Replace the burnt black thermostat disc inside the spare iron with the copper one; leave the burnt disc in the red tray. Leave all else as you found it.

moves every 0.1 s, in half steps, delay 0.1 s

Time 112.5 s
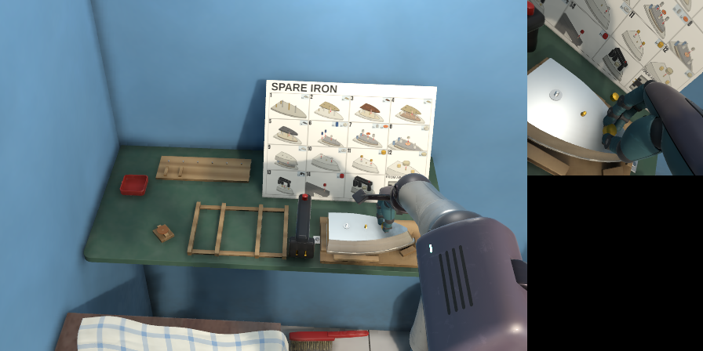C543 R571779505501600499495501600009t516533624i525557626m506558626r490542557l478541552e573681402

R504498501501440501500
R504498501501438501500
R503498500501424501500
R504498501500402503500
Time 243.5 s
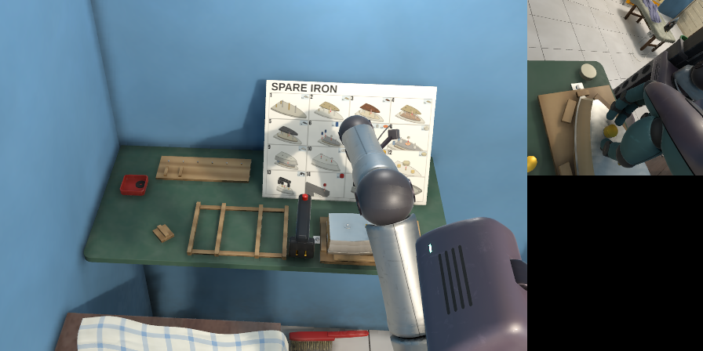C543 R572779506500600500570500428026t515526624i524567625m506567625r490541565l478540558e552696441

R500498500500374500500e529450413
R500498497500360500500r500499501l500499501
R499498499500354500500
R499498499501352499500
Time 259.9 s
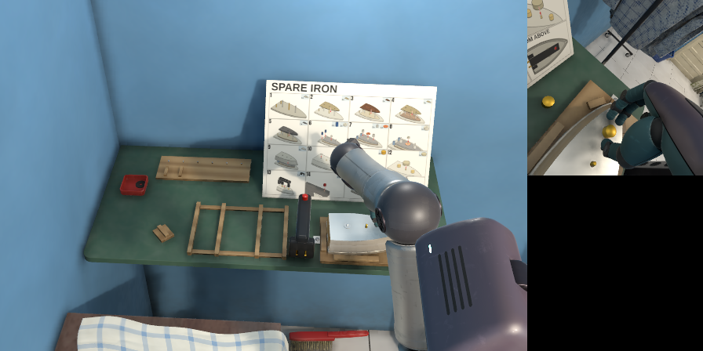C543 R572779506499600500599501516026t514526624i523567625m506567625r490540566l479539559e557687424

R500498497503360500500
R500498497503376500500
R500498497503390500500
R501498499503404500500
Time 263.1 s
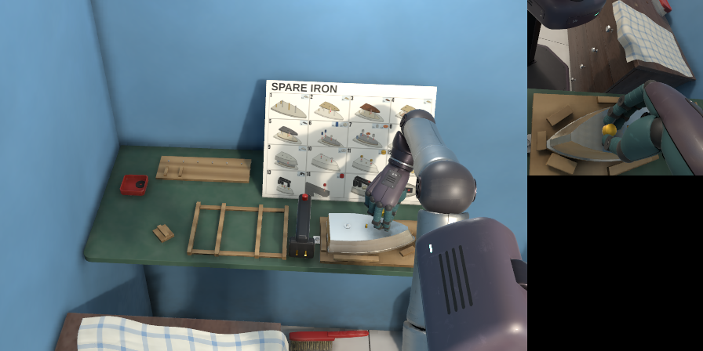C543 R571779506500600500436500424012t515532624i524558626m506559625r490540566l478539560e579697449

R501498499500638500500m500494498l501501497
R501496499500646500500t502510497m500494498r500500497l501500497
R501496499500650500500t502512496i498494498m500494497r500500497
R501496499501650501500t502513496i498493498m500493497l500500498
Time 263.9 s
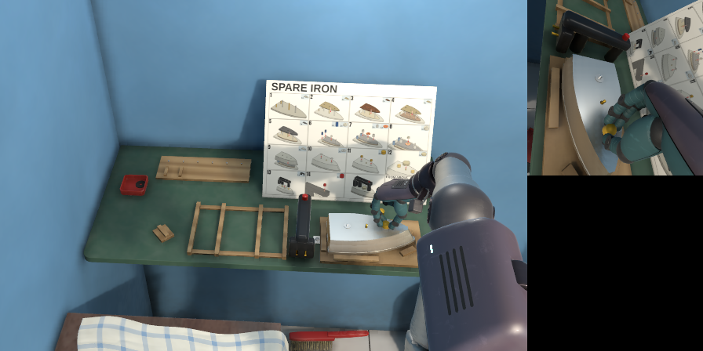C543 R572779506500600499424501565010t515533624i524558625m507558625r490540559l479540554e576684420

R501496499503602500500r500501498
R501496499503580500500r500501498l500501498
R500496500503566500500
R500496500500560500500
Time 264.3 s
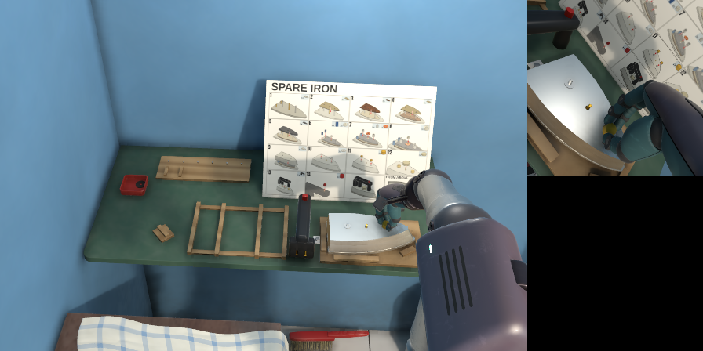C543 R572779506500600499471500596010t515534624i524559626m507558626r490541556l478541551e574682407

R500496500500558500500t501511497r499502499
R500496500500558500500t501510497
R500496500501558501500t501511497
R500496500501560501500t502512496
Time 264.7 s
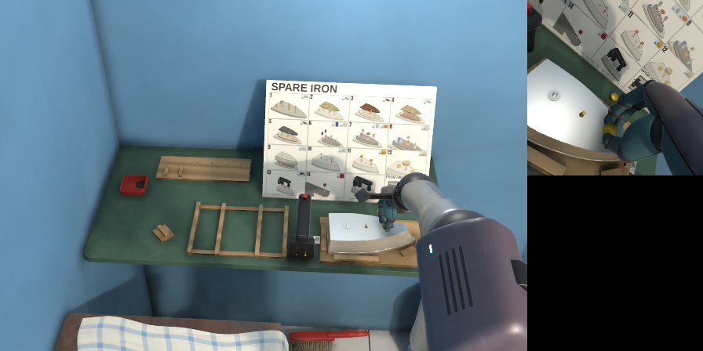C543 R572779506500600499503501600010t515534624i524559626m507558626r490543555l478542551e573682403

R500498500500560500500
R500498500500564500500
R500498500501578499500
R500496500501596499500
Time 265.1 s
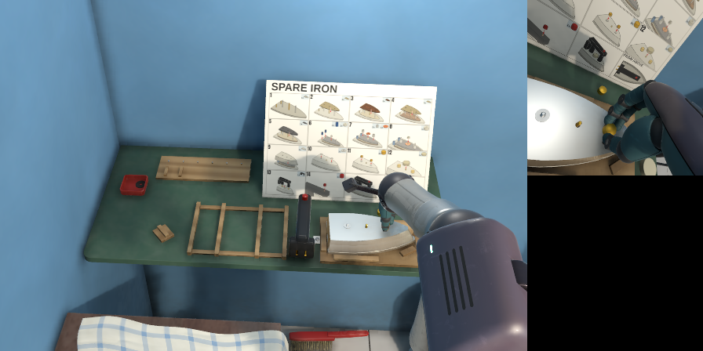C543 R572779506499600499536501593010t515534624i524559626m507558626r490543555l478542551e573682403

R501496501501614499500
R501496501500630500500
R501498501500642500500
R501498501499648499500
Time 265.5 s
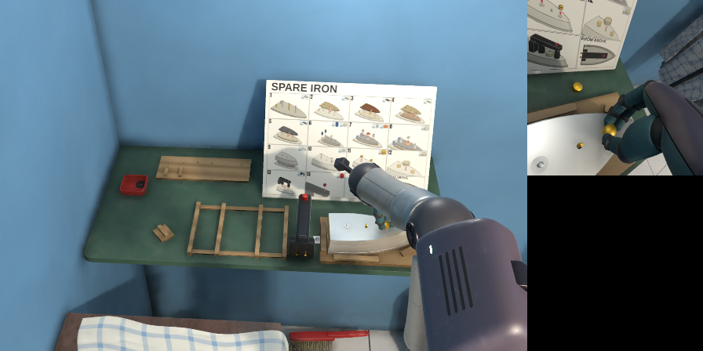C543 R572779506499600500584501554010t515533624i524558625m507558625r490543555l478542551e567683411

R500498500499650499500
R501498499497650500500
R501498499497650500500
R501498499497650500500
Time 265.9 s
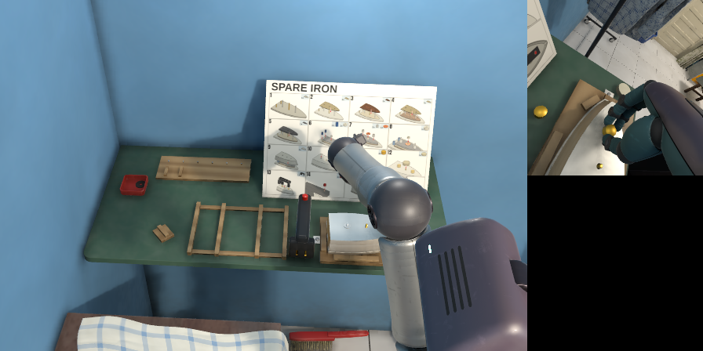C543 R572779506500600501594501465010t515533624i524558625m507557625r490543555l478542551e553691432

R501498499497626500500t501507498i499497499m500497499
R501498499499582501500t500501500i500501500m500499500
R501498499497542503500t500498500i500502500m500502500
Rt501496500i500504500m500504500
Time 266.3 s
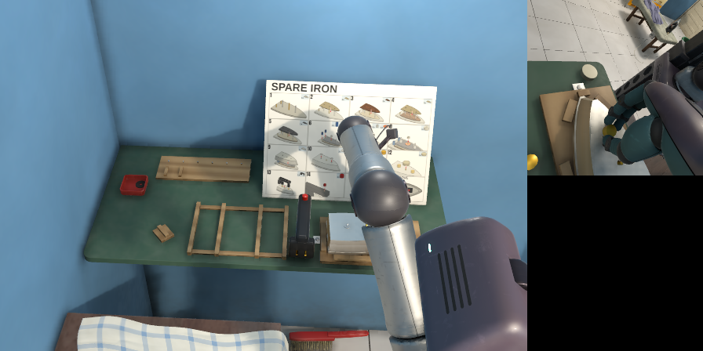C543 R572779506501600501563500422012t514531624i524558625m507559626r490543555l478542551e550697442

Rt501493500i500509500m500509499r500499502l500499501
Ri500508500m500509499r500498506l501498505
Rt500498500i500505500m500506500r500499504l500499504
Rm500502500r500497504l501498504
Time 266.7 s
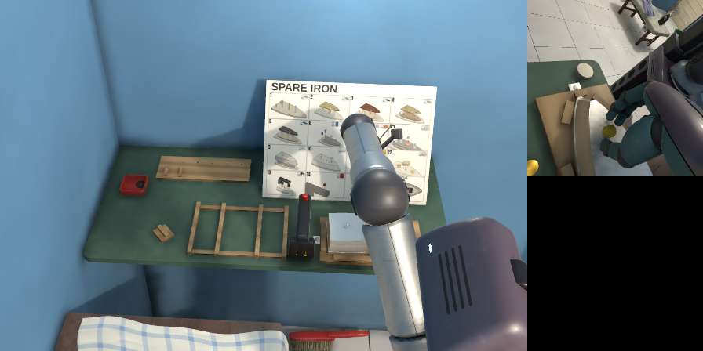C543 R572779506500600500559500419027t515525624i524567625m507567625r490542559l478540553e550698444

Rr500499505l501499504
Rm500499500
R501500499500492500500l500501503
R501500499501478499500r500500502l500500501
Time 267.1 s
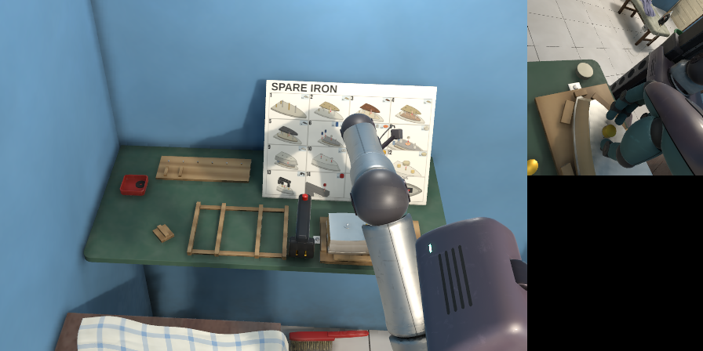C543 R572779506500600500560500420026t515526624i524567625m507568625r490540565l479539558e550698444

R501498499503448500500l500500501e508478467
R500498497501410501500
R500498497500380500500
R499498499501362499500
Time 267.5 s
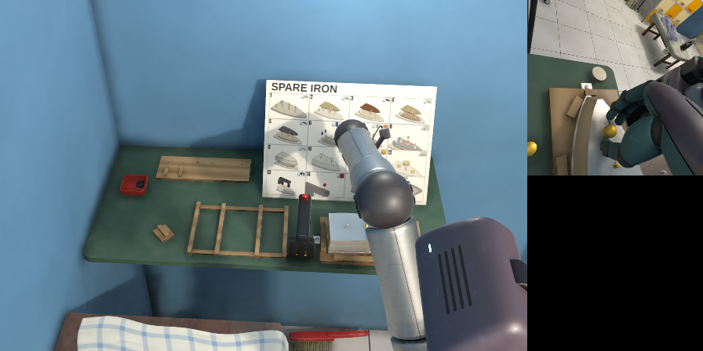C543 R572779506499600500582501442026t515526624i524567625m507567625r490540566l478539559e551695439

R499498499501356499500
R499498499501354499500
R499498499501352499500
R499498499501352499500
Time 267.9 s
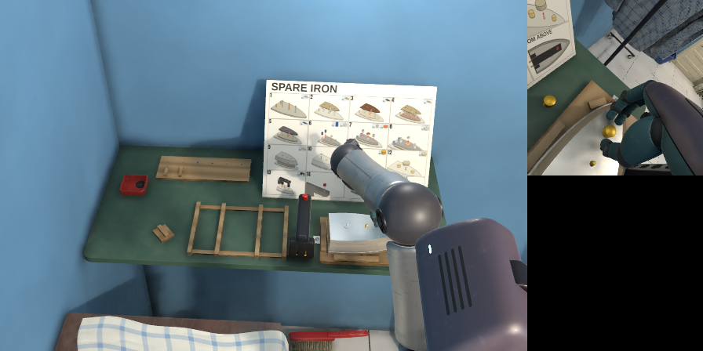C543 R572779506499600500598501518026t515526624i524567625m507567625r490540566l478539559e558687423

R500498497501362499500
R500498497501378499500
R501498496501392499500
R501498499503406500500
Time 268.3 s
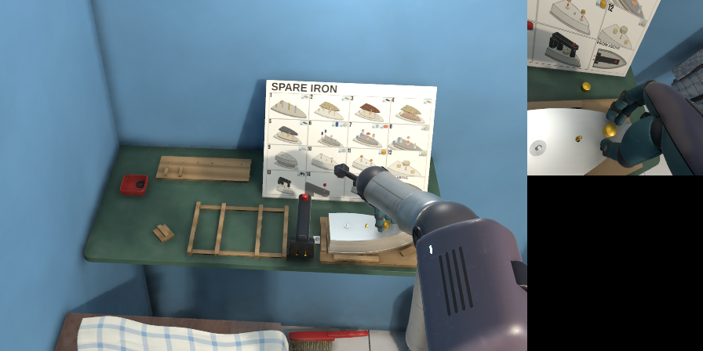C543 R571779506500600499553501584026t515526624i524567625m507567625r490540566l478539559e570682406

R503498500503420500500
R504498501503432500500
R504498501503438500500
R504498501501440499500
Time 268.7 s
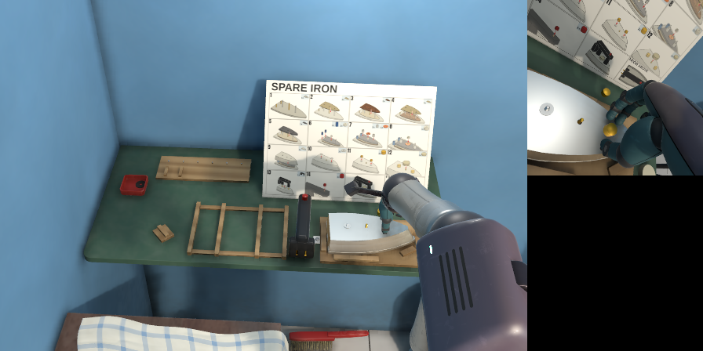C543 R571779506500600499518501598026t515526624i524567625m507567625r490540566l478539559e573682403

R503498500501440499500
R503498500501440499500
R501498501500436500500
R501498501501436501500
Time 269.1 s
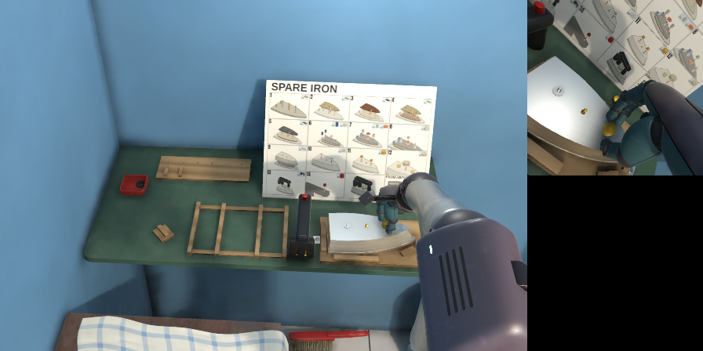C543 R572779506500600499485501599026t515526624i524567625m507567625r490540566l478539559e573682403

R500498500501432501500
R500498500501414501500
R500498500501394501500
R500500503501374501500
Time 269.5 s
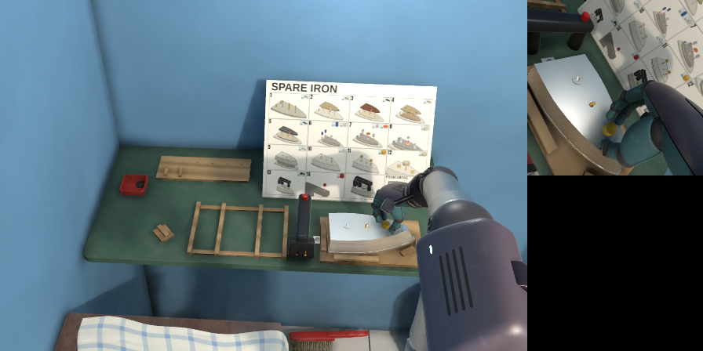C543 R572779506500600499447501585026t515526624i524567625m507567625r490540566l478539559e574682409

R500500503501362501500
R500500500501356501500
R501500499500354500500
R503500497500352500500
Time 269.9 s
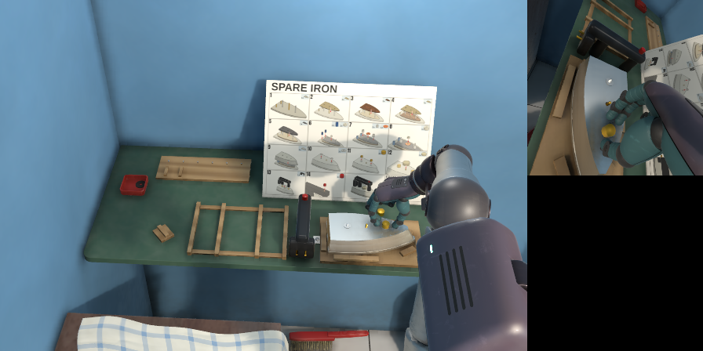C543 R571779506500600501403500525026t515526624i524567625m507567625r490540566l478539559e577686426

R503500497499352499500t500502500i500498500m500498500
R503500497497352500500t500505500i500495500m500495500
R501500499499354499500
R501500499499388499500t500504500i500495500m500495500
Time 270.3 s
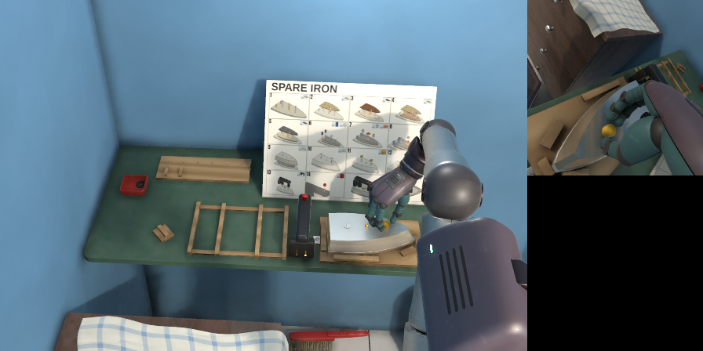C543 R571779506500600501416500446021t515529624i524564625m507564625r490540566l478539559e579693442

R501500499499434499500t500504500i500495500m500495500
Rt500504500i500495500m500495500
R501498499499494499500t500502500i500495500m500495500
R501500499499502499500t500502499i500498499m500499499
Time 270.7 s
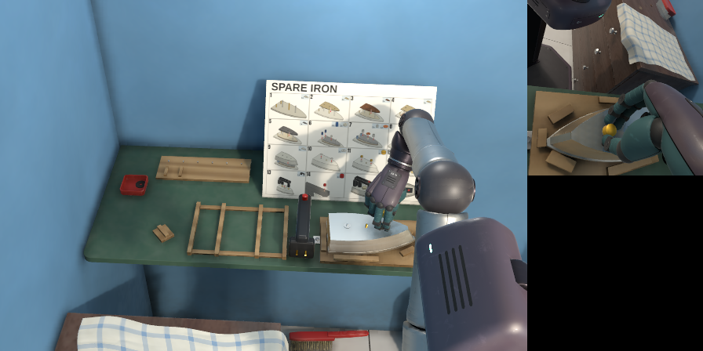C543 R572779506499600500443500418013t515532625i524559626m507560626r490540566l478539559e579698449

R501500499500506500500t501508498i499497499m499496498r500500499l501500499
R501500499500536500500t501513496i499495498m499494497r500500497l501500497
R501500499500580500500t501513496i499494498
R500498497500618500500t501510497r500500497
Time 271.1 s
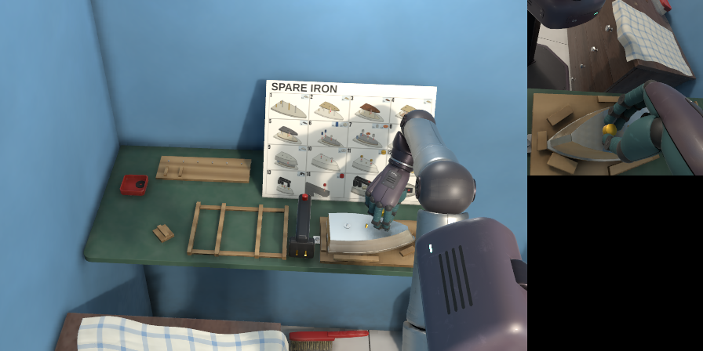C543 R572779506500600500435500424011t515533624i524558626m506559625r490540564l479539558e579697449

R500498497500640500500r500500497l501501497
R500498497501648501500t502511497i498494498
R501498499501650501500t502513496m500493497r500500497
R501498499501650501500t503514496i498493498r500501497l500500498
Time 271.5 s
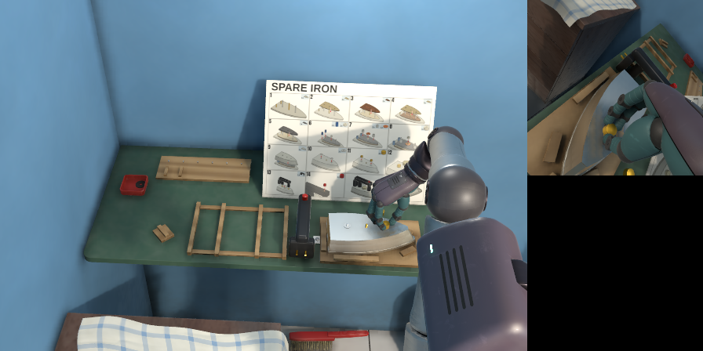C543 R572779506500600500401500489010t514533624i524558625m506559625r490540561l479540554e580691438

R501496499501648501500l500500498
R501496499501644501500r500501498
R501498499501636501500r500501498l500501499
R501498499501622501500
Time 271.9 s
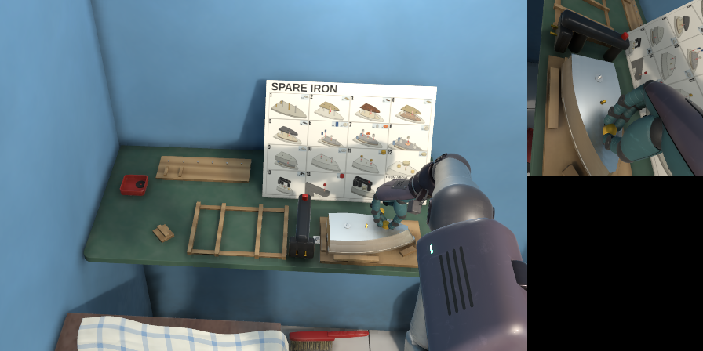C543 R571779506500600499425501566010t515534624i524558626m506558625r490541558l479540552e576684420

R501498499503600500500
R501496499503578500500t502513496r499501499l500501499
R501496499501566499500
R500496500501560499500
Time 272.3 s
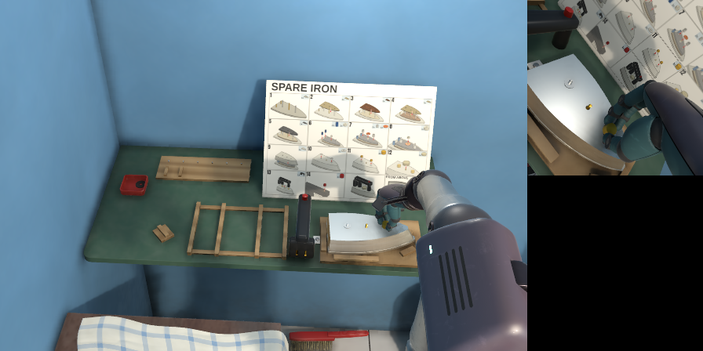C543 R572779506500600500471500596010t515534624i524559626m506559625r490542557l478541551e574682406

R500498500500558500500i498491497r500501499
R500498500501558501500
R500498500501558501500
R500496500501558501500
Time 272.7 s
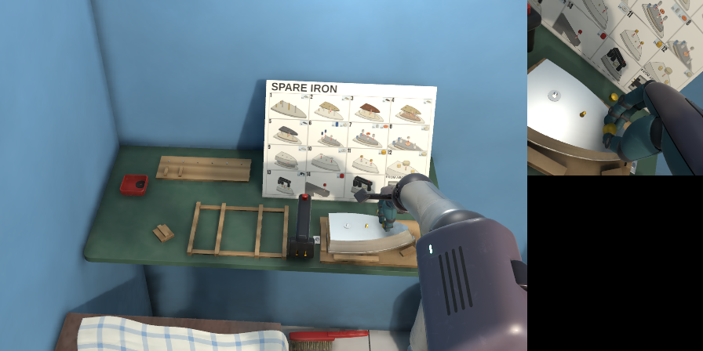C543 R572779506500600499508501600009t515534624i524559626m506559625r490543556l478542551e573682403

R500496500500558500500
R500498500500564500500
R501496501501580499500
R501496501501594499500
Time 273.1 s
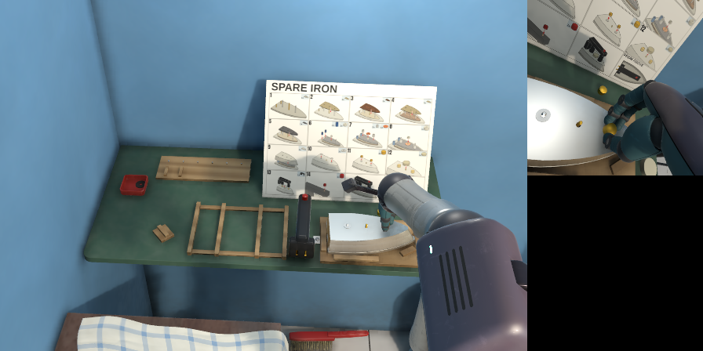C543 R571779506499600499536501593009t515534624i524559626m506559625r490543556l478542551e572682403

R501496501501612499500
R501496501501628499500
R501498501500640500500
R503498500500646500500
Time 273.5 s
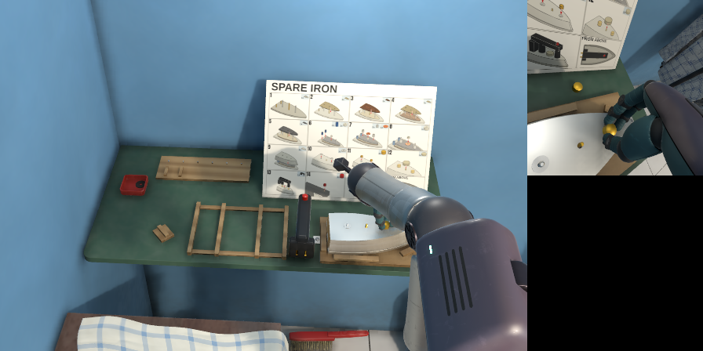C543 R571779506500600500584500554010t515534624i524558626m506558625r490543556l478542551e567683411

R503498500500650500500
R501498499500650500500
R501498499500650500500
R503498497499650501500
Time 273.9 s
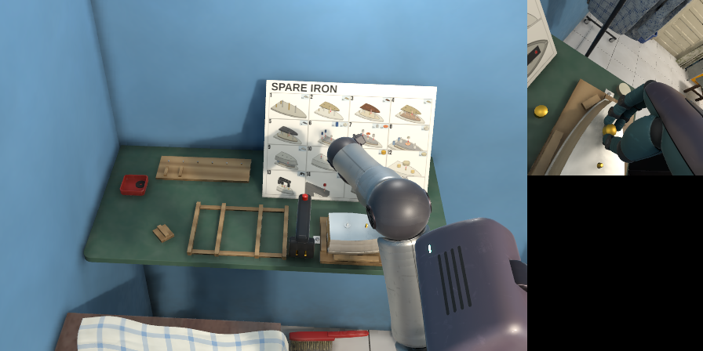C543 R571779506500600501597500475010t515533624i524558626m506558625r490543556l478542551e555689428

R501498499499626501500t501507498i499496499m500497499
R503498500497582503500t500501500i500500501m500499500
R503498500499540501500t500498500i500502500m500502500
Rt501496500i500504500m500504500
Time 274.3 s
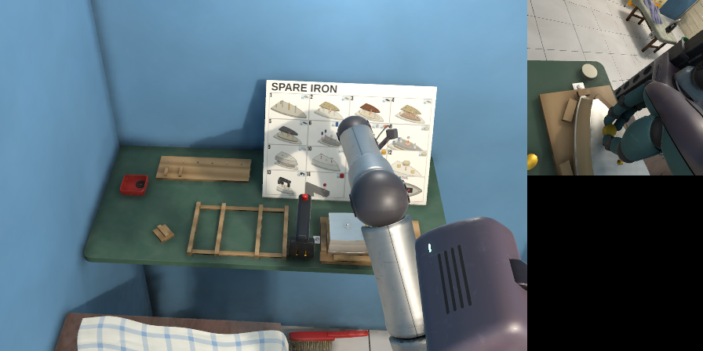C543 R571779506501600500563500422012t514532625i524559627m506559626r490543556l478542551e550697442

Rt501493500i500510499m500508500r500499502l500499501
R501500499t501493500i500509499m500508500r500497503l501497503
Rt500497500i500505500m500505500r500498506l501498505
Ri500501500r500499504
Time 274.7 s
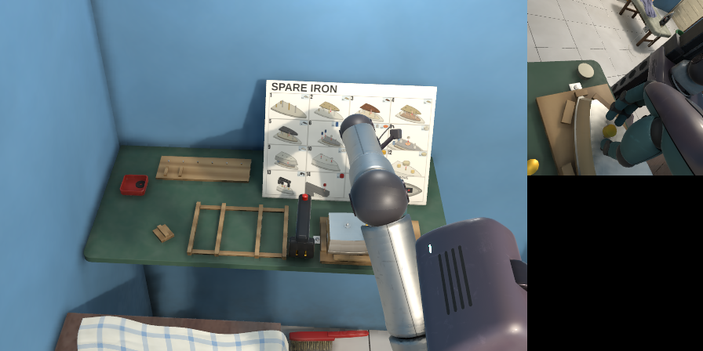C543 R572779506500600500560500420027t515525625i524568625m506567626r490541558l478539553e550698444

hold
Rt500501500r500501504l500500502
R501498499501494501500
R501498499501480501500l500500502
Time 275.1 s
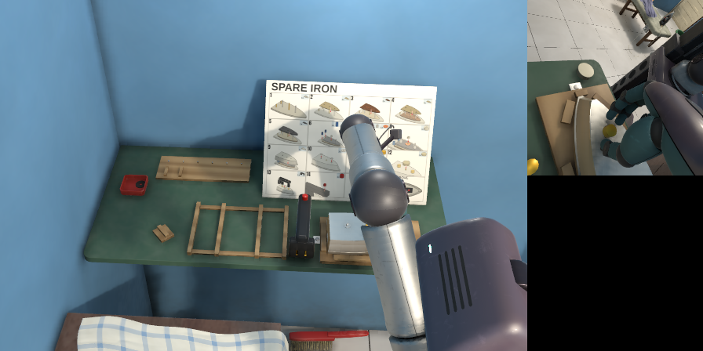C543 R572779506500600500560500420027t515526625i524568626m506568626r490541564l478539557e550698444

R501498499500450500500r500500502
R501500499500410500500r500499501l501500502
R500500497500380500500r500499501e525450418
R500498497500362500500
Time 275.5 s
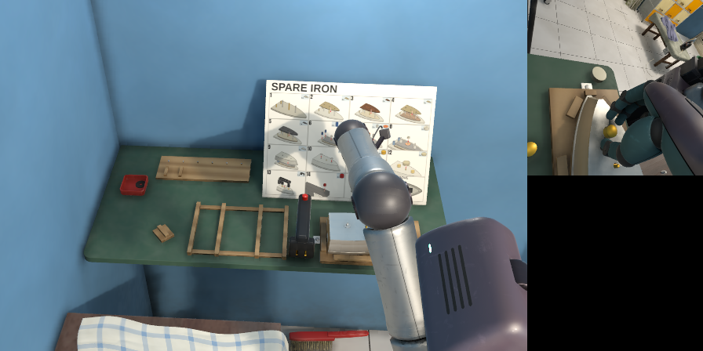C543 R572779506500600500582501442026t515526625i524567626m506568626r490541566l479539559e550696439

R499498499501356499500
R499498499501352499500
R499498499501352499500
R499498499501352499500
